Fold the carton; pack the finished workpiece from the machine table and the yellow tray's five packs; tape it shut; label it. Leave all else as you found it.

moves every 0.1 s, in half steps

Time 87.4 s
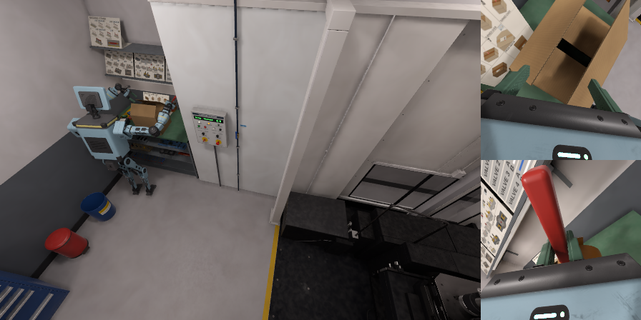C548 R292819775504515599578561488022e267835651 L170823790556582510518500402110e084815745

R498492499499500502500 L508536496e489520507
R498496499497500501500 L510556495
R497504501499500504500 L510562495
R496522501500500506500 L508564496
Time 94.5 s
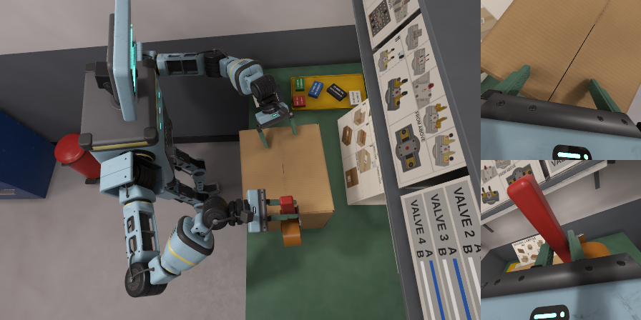C565 R512706301598520505502513401026e401728258 L505754377522582446408499461109e446736462

R501500551486498501500
R501502551487498502500
R502504549489498503500
R503506532496498502500
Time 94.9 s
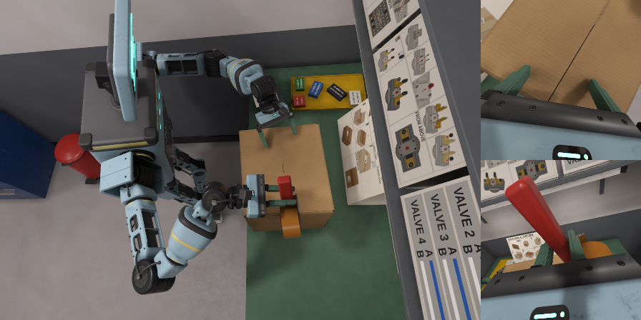C565 R512705309598520502502500400026e407726260 L505754377522581446408499461109e446736462

hold
hold
hold
R503506534501498503500
R502502565496498502500
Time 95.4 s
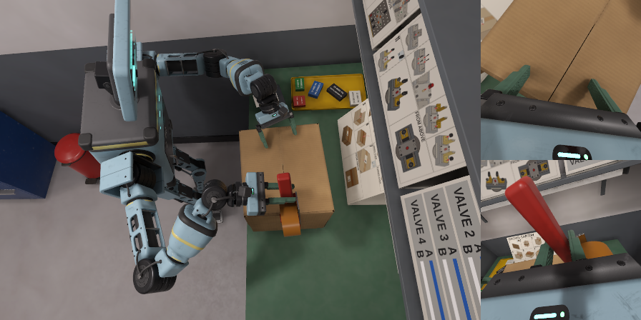C565 R512704312598519503503499400027e410725261 L505754377522581446408499461109e446736462

R501502582494500503500e553476524
R501498582489500503500e558470531
R499494578486500501500e559472534
R499496582487500499500e559470538
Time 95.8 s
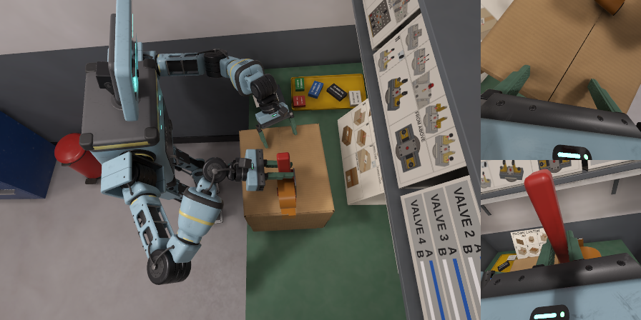C565 R511704330598521501503492400022e422720267 L505754377522581446408499461109e446737462

R499498582487500499500
R500496576487500499500 L502508501
L497496505
R501500505 L491480508502500497460
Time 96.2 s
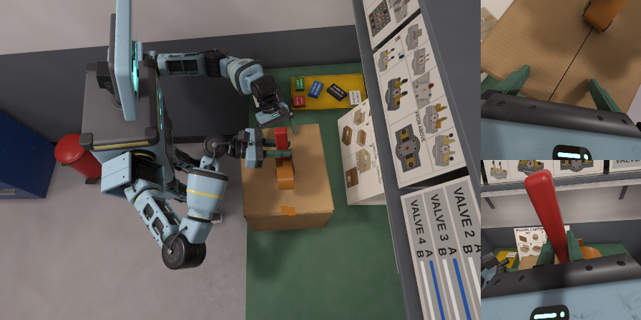C565 R511704344598521499503484401022e432715275 L505754378522582447408499461110e446736462

R500498488 L482462508498498492460e499488530
R498498492 L473456507493494489460e499492541
L465464512489488487460
L460472516487482483460
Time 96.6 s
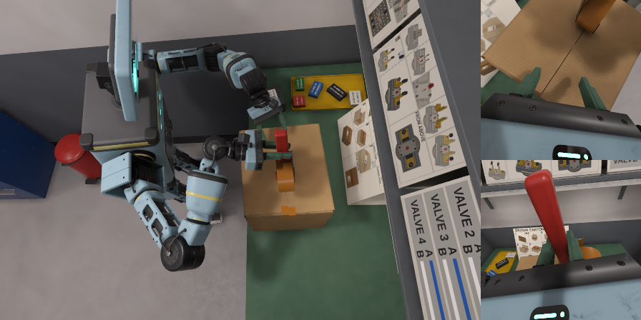C565 R511704343598521500503484401022e431715274 L499746380531577445410505457065e446735471

L455476518484480479460
R498500499 L448478518482480478460
L443480518482480478464
L446482517482478478500
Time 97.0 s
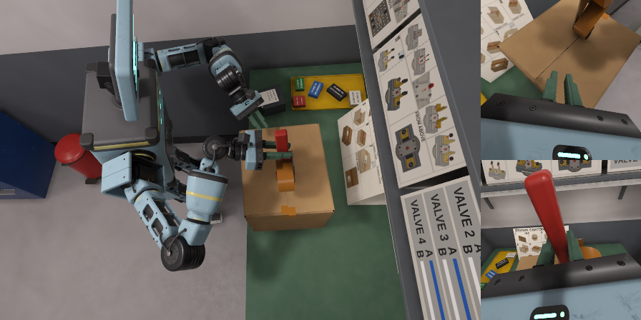C565 R511704343598521500503484401022e431715274 L488740384551563442420513442007e443740483

L454488512485478478500
L459492507488478477500
L466500499491478476500
L473506491493478475500
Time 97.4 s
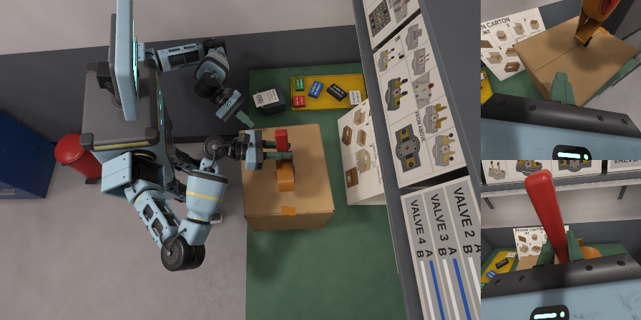C565 R511704343598521500503484401022e431715274 L479739386571547447433519428000e442744486

L481514485496476475500
L484516479497476473500
L485516478497476473500
L484518479499476474500
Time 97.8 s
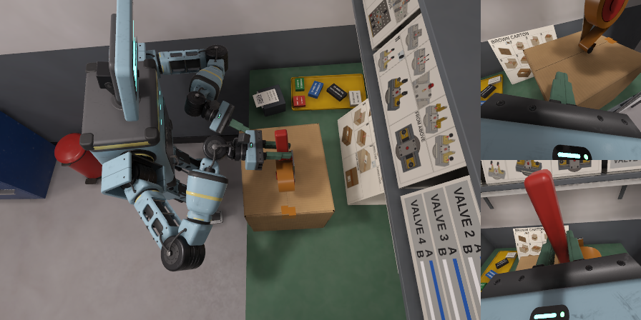C565 R511704343598521500503484401022e431715274 L476741382585533458449527418000e443748476

L485520482498478476500e503508446
L487520483497480477500
L487526486499484481500
L490534490499488486500
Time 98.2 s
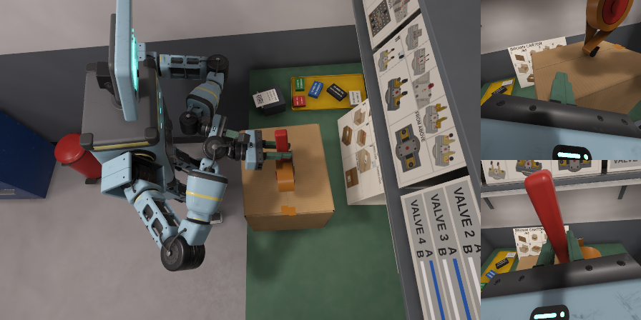C565 R511704343598521500503484401022e431715274 L472747378595515473470534411000e444751466

L494540494499492490500
R499498506498500499500 L497542498
R498498536491500499500 L498528499
R498500568487500499500
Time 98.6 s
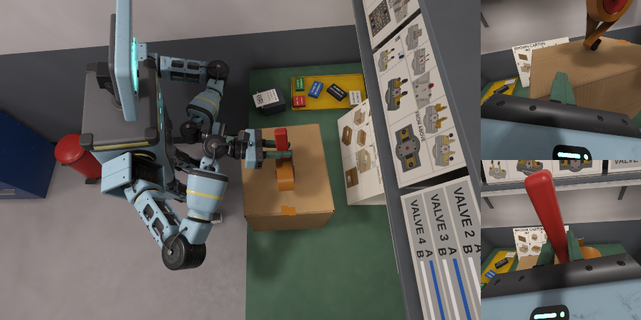C565 R511704345598521499503482402022e433714276 L472753377597509477475534409000e443755463

R499502582487500499500e553470560
R499502582487500499500e548466565 L500508500
R499502582484500500500e547466571
R499502582484500500500
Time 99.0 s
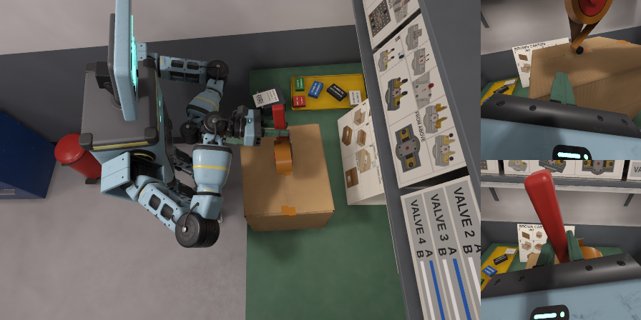C565 R511704363598520497503472404022e444707290 L472753377597509477475534409000e442755463

R499502582485498498500
R497502581487498499500
R497504581487500499500e530474580
R497504581484500500500e525474581
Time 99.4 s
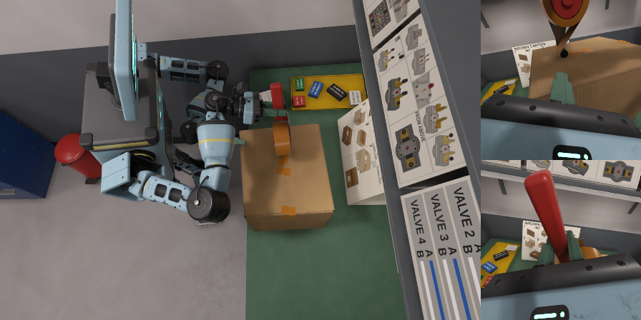C565 R510705379598520495503463407022e452702307 L472753377597509477475534409000e443756463

R497506581484500500500e521480584
R498506580487500499500e517484583
R498506580485498498500e513486581
R497506577484500500500e509488581
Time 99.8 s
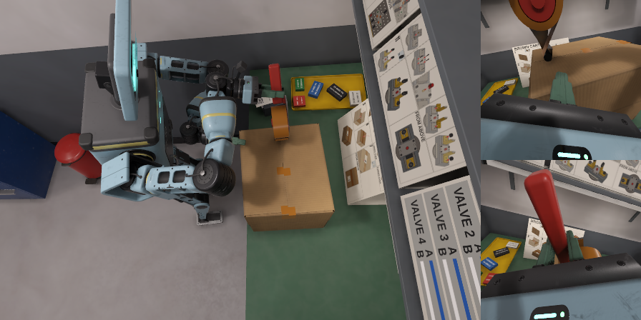C565 R510706399598518493503451413022e456699326 L472753377597509477475534409000e442756463

R498506572487500499500e503488578
R497506570487498499500
R498508563484498500500
R497506558485500498500
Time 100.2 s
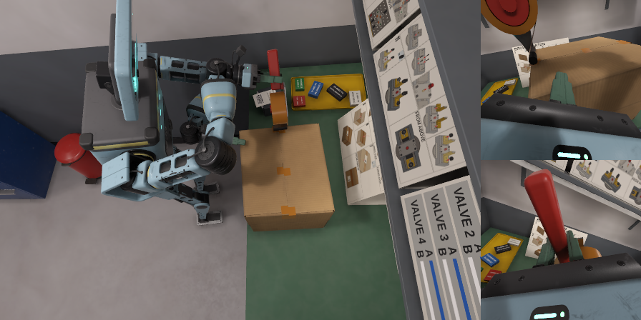C565 R509708414598518491503442418022e457697342 L472753377597509477475534409000e443756463

R497508554485500498500
R498510552485500498500
R498510552484500500500
R499510550484500500500e487498555
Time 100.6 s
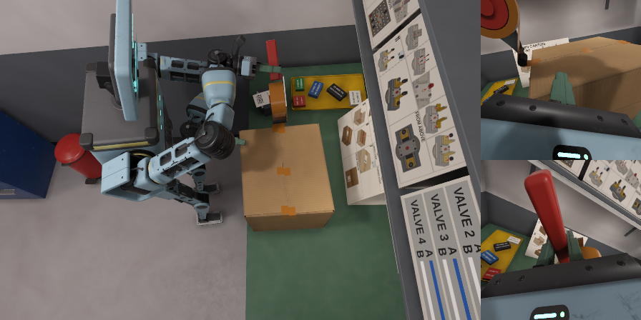C565 R509710424598516489502435424022e456698355 L472753377597509477475534409000e443756463

R498512547485500498500e485498554
R497514545483500497500
R499518541482498499500
R500520537484498500500
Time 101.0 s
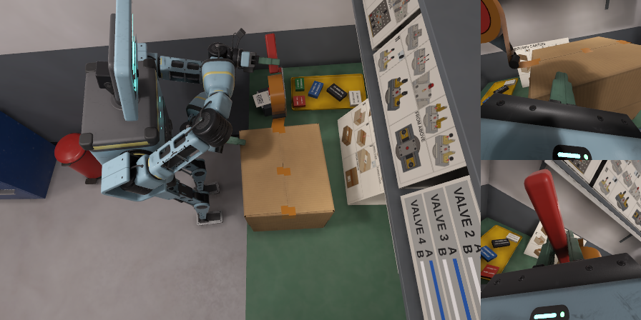C565 R508714435598514488502426433022e453699366 L472753377597509477475534409000e442756463

R499522530486500501500
R499524522487500499500
R499524509488500500500
R501522498491500499500
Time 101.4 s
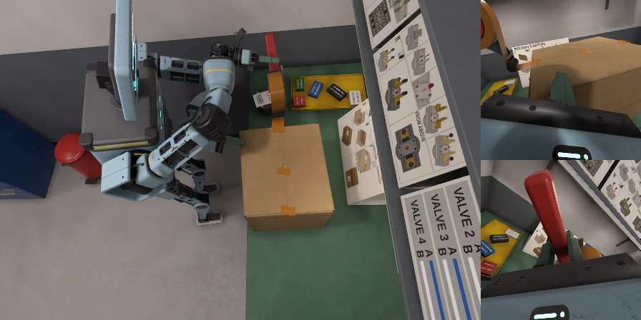C565 R508719440598513487502421439022e452702371 L472753377597509477475534409000e442756463

R502518485493500500500
R501514478
R500506484496500500500
hold
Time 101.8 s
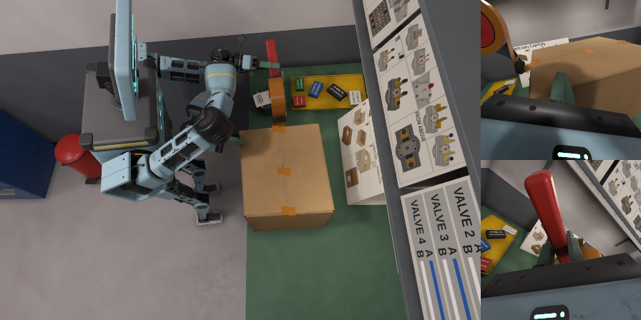C565 R508722437598513487503419441022e453703369 L472753377597509477475534409000e442756463

hold
R500490512
R500484523
R497482529e483492529
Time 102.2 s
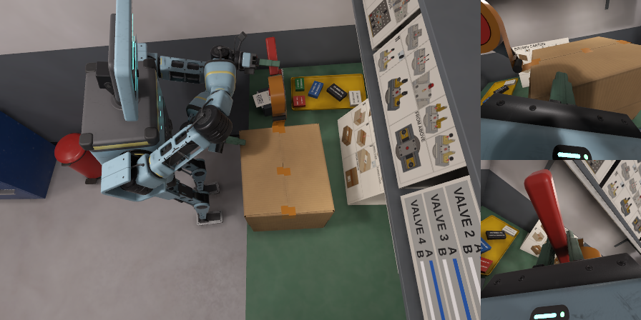C565 R508721440598513486502419442022e452703371 L472753377597509477475534409000e442756463

R498484527e484492528
R499490522
R500500516
R500506507
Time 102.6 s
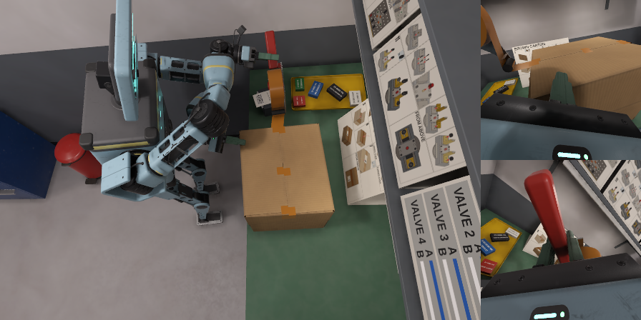C565 R508719445598513486502419442022e450702376 L472753377597509477475534409000e443756463

R500512496
R500514484
R501512478
R502508485
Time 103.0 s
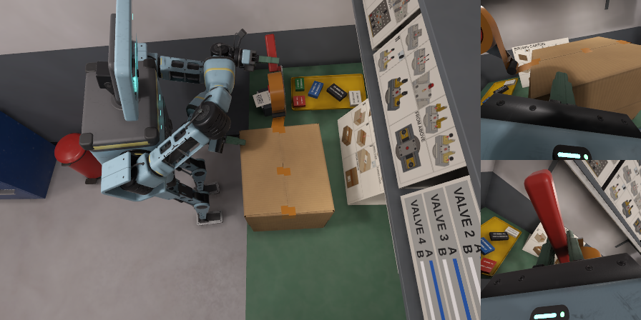C565 R508722443598512486502419442022e451703373 L472753377597509477475534409000e443756463

R501502494
hold
hold
hold
Re505514499
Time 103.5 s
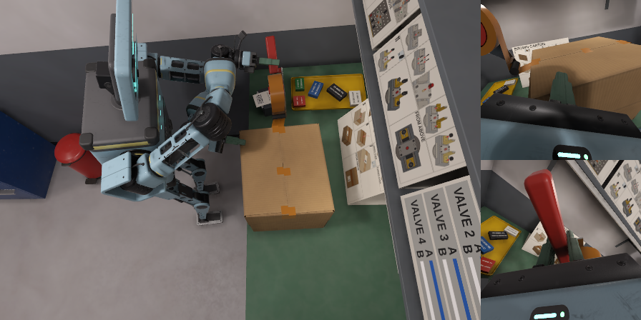C565 R508722441598513486502419442022e452703373 L472753377597509477475534409000e442756463

Re513532498
Re515542497
Re515544497
R500494507
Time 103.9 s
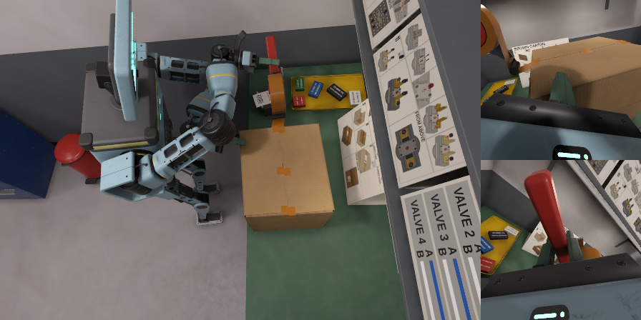C565 R508722441598513486503419442022e455712372 L472753377597509477475534409000e442755463

R501486519
R498480527
R497484529e488508528
R498490524e492518526
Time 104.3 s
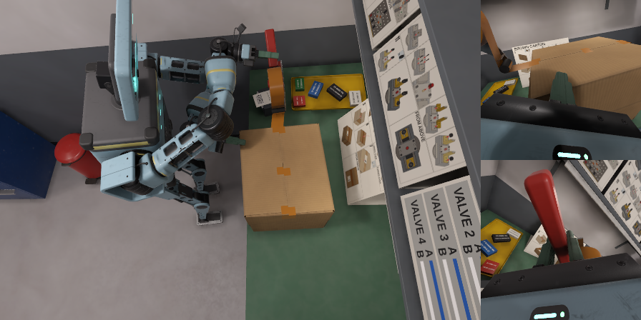C565 R508719447598513486502419442022e453713377 L472753377597509477475534409000e443756463

R499498518e493518519
R499502509
R500510500
R502514489
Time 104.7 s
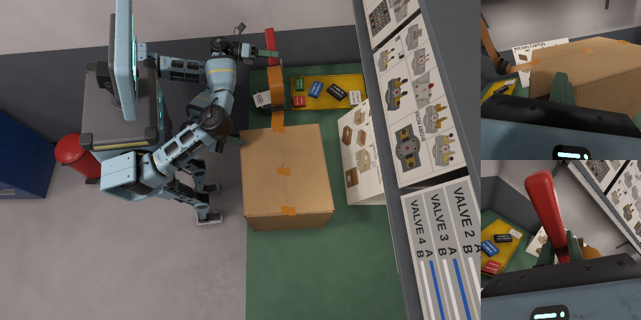C565 R508721449598513486502419442022e452716379 L472753377597509477475534409000e442755463

R503512479
R502508480
R501504491
hold
hold
